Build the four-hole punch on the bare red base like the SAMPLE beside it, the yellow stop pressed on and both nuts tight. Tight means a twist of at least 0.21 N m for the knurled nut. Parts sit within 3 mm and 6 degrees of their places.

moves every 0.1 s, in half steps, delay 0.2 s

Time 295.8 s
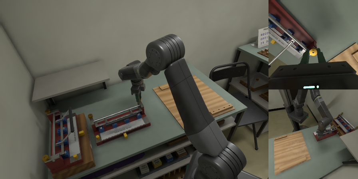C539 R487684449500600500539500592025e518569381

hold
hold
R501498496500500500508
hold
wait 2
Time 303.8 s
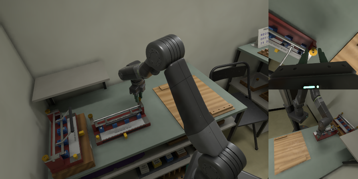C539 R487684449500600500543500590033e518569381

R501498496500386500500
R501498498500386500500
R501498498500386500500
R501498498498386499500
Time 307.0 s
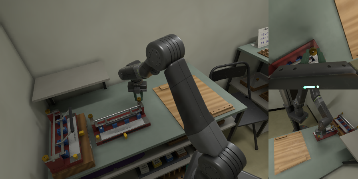C539 R487684449500600500599500484025e518569381

R501498496500614500500
R501498496500614500500
R501498496500614500500
R501498496500614500500
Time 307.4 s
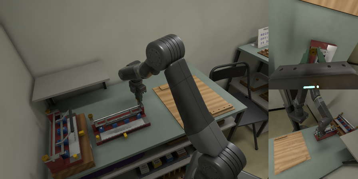C539 R487684449500600500554500416025e518569381

R501498496500616500500
R501498496500616500500
R501498496500614500500
R501498496502614501500
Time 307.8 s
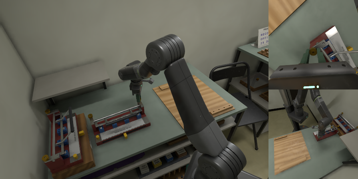C539 R487684449500600500473500404025e518569381

R501498496502614501500
R501498496500614500500
R501498496500614500500
R501498496500616500500
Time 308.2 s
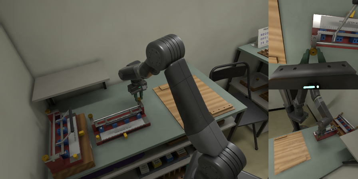C539 R487684449500600501410500456026e518569381

R501498496500616500500
R501498496500614500500
R501498496500614500500
R501498496500614500500
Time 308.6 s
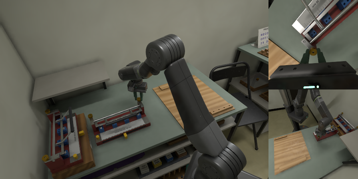C539 R487684449500600500408500539025e518569381

R501498496500614500500
R501498496502614501500
R501498496502616501500
R501498496500616500500
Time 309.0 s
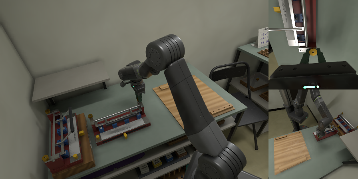C539 R487684449500600500467500595025e518569381

R501498496500614500500
R501498496500584500500
R501498496500540500500
hold
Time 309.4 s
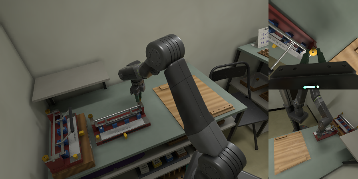C539 R487684449500600500549500587025e518569381

hold
R501498496500500500508
hold
hold
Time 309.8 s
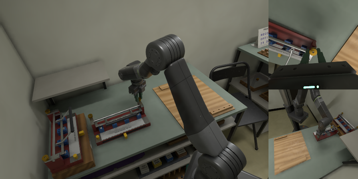C539 R487684449500600500564500577025e518569381

R501498498
R500498500500498500500
R501500498500470500500
R501500498500424500500
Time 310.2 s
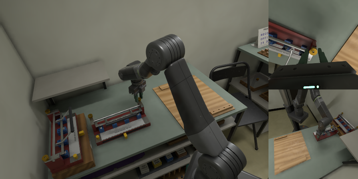C539 R487684449500600500564500577033e518569381

R501498498500394500500
R501498498500386500500
R501498496500386500500
R501498496500386500500
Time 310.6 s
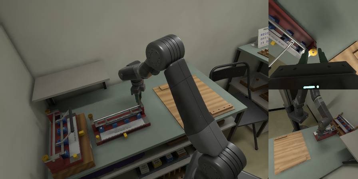C539 R487684449501600500523500597033e518569381

R501498498500386500500
R501498498500386500500
R501498498498386499500
R501498498498386499500
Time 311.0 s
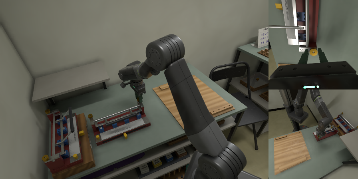C539 R487684449500600500442500582033e518569381

R501498498500386500500
R501498498500386500500
R501498498500384500500
R501498498500384500500
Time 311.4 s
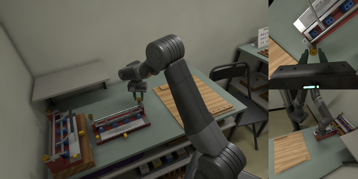C539 R487684449501600500401501512033e518569381

R501498496500386500500
R501498496500386500500
R501498498500386500500
R501498498500386500500
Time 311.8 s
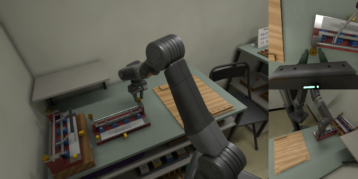C539 R487684449500600500426500433033e518569381

R501498498500386500500
R501498498500386500500
R501498498500386500500
R501500498501386498500
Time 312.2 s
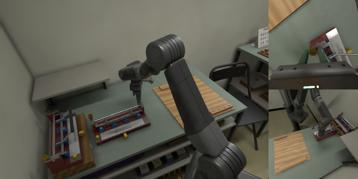C539 R487684449500600500501500400033e518569381

R501498498501384498500
R501498496500384500500
R503498497500386500500
R502498499500386500500
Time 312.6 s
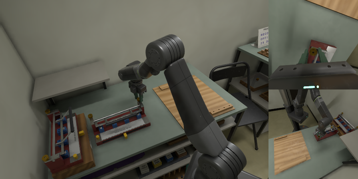C539 R487684449501600500575500434033e518569381

R501498498500414500500
R501498498500460500500
hold
hold
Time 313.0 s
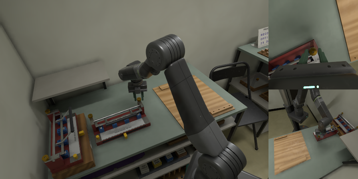C539 R487684449500600500600499505033e518569381

R501498498500502500467
hold
hold
hold
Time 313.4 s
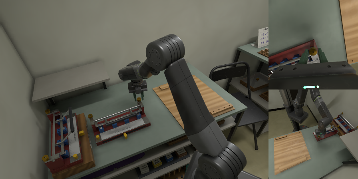C539 R487684449501600500600499509033e518569381

hold
R501500496500528500500
R501500496500570500500
R501500496500598500500
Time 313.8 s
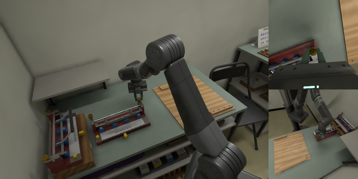C539 R487684449500600500600500507025e518569381

R501500496500606500500
R501500498500608500500
R502500499500608500500
R503500497502608501500
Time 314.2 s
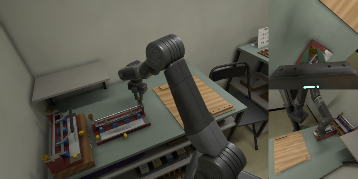C539 R487684449500600500580500441025e518569381

R503500497502608501500
R501500496500608500500
R501500496500608500500
R501500496500608500500
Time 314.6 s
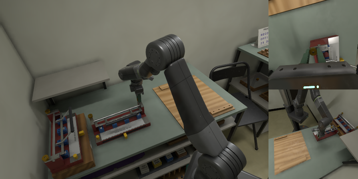C539 R487684449500600500514500401025e518569381

R503500497500608500500
R503500497500608500500
R503500497501608498500
R501500496501608498500
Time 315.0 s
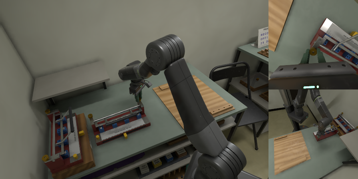C539 R487684449500600500439500421025e518569381

R501500496501608498500
R501500496502608499500
R503500497502608499500
R501500496500608500500
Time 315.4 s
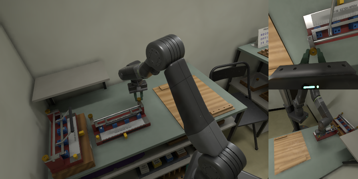C539 R487684449500600500401500489025e518569381

R501500496500608500500
R501500496500596500500
R501500496500576500500
R501500496500562500500
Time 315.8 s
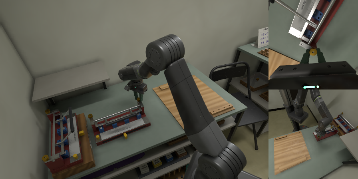C539 R487684449500600500422500563025e518569381

R501500496500558500500
R501500496500558500500
R501500496500560500500
R501500496500560500500
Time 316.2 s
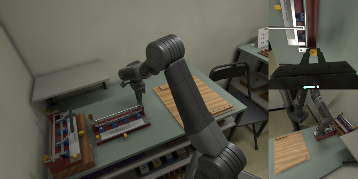C539 R487684449500600500459500591025e518569381

R501500496500558500500
R501498498500498500500
hold
hold
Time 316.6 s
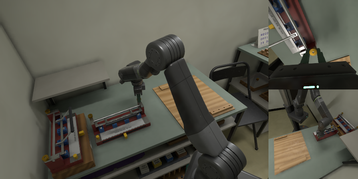C539 R487684449500600500495500600025e518569381

hold
hold
R501498498500496500511
hold
R501498498500498500500
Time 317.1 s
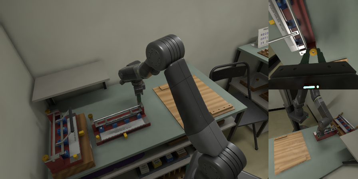C539 R487684449500600500484500599025e518569381

hold
hold
hold
R501474496
R501446496500496500500
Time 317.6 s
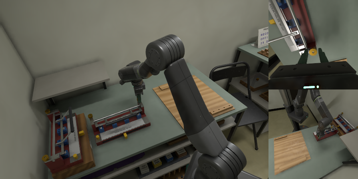C539 R487684449500600500484500599036e518570381

R501420496500482500500
R501406496500464500500
R507402492500442500500
R514408481500424500500
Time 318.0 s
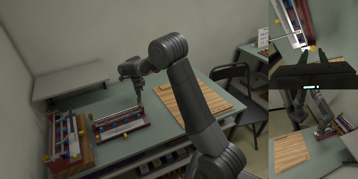C539 R487674449500600500478500598036e520566378

R525426464500418500500
R536444450500416500500
R542462442500416500500
R548474437500416500500
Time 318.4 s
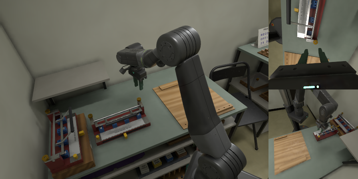C539 R490656445500600500433500575036e527558369

R549480433500416500500
R550480431500416500500
R552480430498420499500
R552482432498428499500
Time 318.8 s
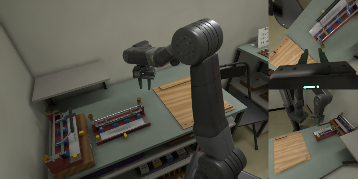C539 R500649432500600501402500522036e537551357

R544484442500444500500
R532488457500462500500
R518492476501482498500
hold
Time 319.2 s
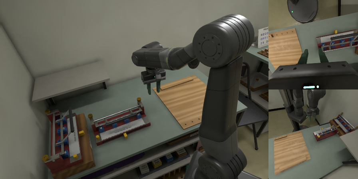C539 R510646418499600500405499470036e547546344

R501500498498500499500
hold
R500500500500500500500
hold
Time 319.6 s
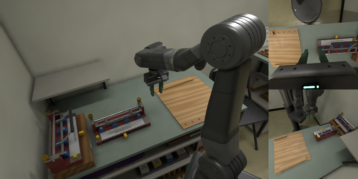C539 R513645415500600500407500462036e549545341

hold
hold
hold
hold
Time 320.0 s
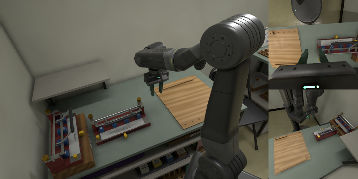C539 R513645416500600500407500462036e549545341

hold
hold
hold
hold
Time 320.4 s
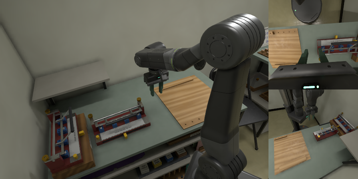C539 R512645416500600500407500462036e549545341

done
